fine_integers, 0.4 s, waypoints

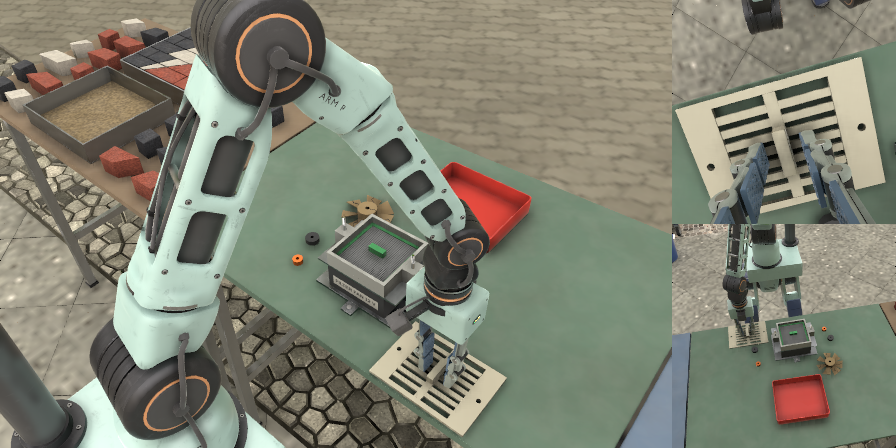R 373 -142 28, 0 0 -100, 0 100 0, 34. Base. Camera -88 -404 812, 52 52 -68, 67 -74 -6
37331,-14171,2807,-38,-31375,-58,3400,0,0,0

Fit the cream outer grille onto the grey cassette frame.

37331,-14171,2807,-39,-31383,-52,5,-3,-5,0
